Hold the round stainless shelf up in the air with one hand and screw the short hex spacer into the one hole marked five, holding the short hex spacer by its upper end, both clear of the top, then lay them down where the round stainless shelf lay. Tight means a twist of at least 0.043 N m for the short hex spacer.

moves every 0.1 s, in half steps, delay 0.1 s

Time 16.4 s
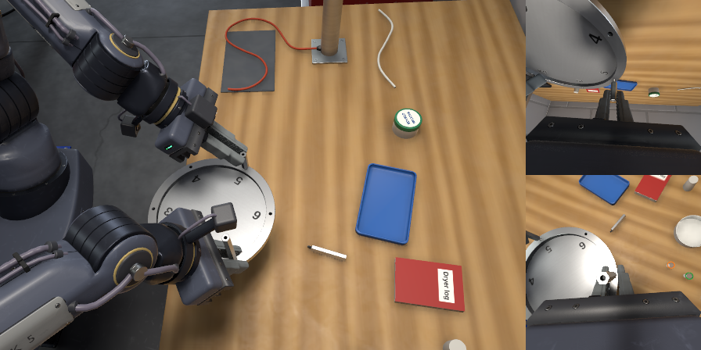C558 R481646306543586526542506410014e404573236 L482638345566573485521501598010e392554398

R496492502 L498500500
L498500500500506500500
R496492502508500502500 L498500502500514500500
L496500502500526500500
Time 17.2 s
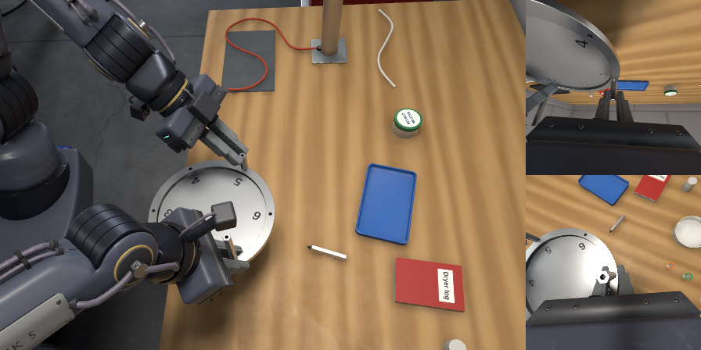C558 R481646306544586525542505409014e404573236 L482639345561573469544501590010e391556402

L498498502502544500500
L498498502500548498500
R498492502506500502500 L500498502500552498500
R496494502508500504500 L500498500500554498500
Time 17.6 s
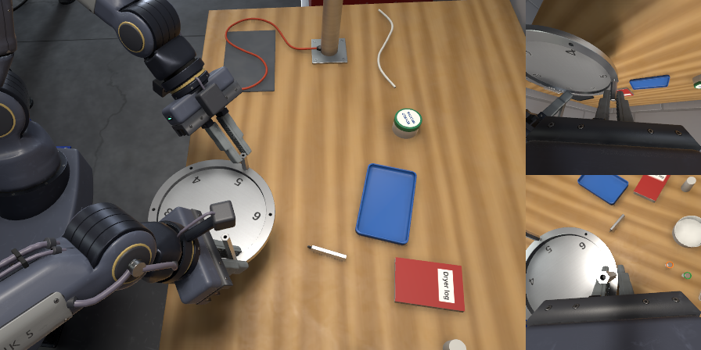C558 R481646306544587524542504409014e404573236 L482638345547573451572501570010e395562413

R496494500 L500498500500556498500
R496494500508500502500 L500498502500554498500
L500500502502554500500
R496494500 L500500500502554500500e565564523
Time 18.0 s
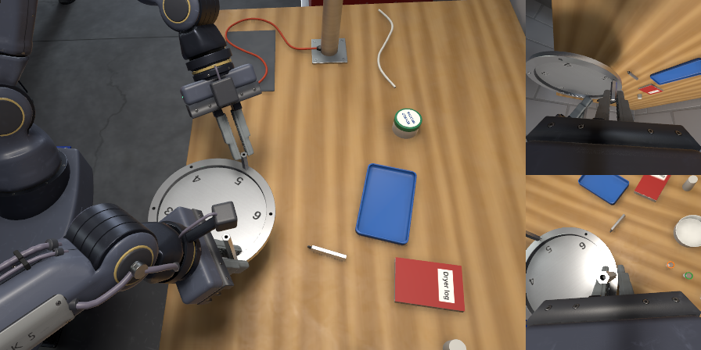C558 R481646306543587525542506409014e404573236 L482638345523573436594501535010e405573425

R498498500502500500500 L500500500500554500500
L500502500500554500500
R494492498 L500500498500554498500
L500498496500554498500
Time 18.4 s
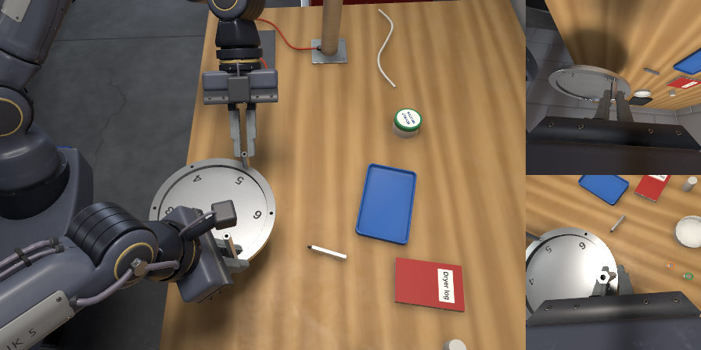C558 R481646306544586525542505409014e404573236 L483638346495573432600501494010e420587427

L498498498500554500500
L498500500500554500500
L498498498500550500500
L498498498502542500500
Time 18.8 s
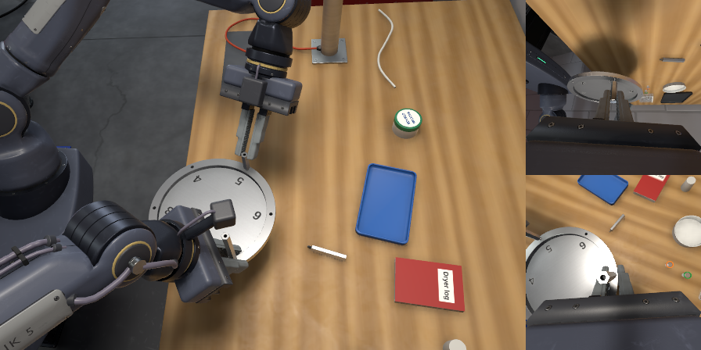C558 R481646306544587524542504409014e404572237 L483638345468573440589501454010e433596420

L498498498500530500500
L498498500500518500500
L498498500500508500500
hold
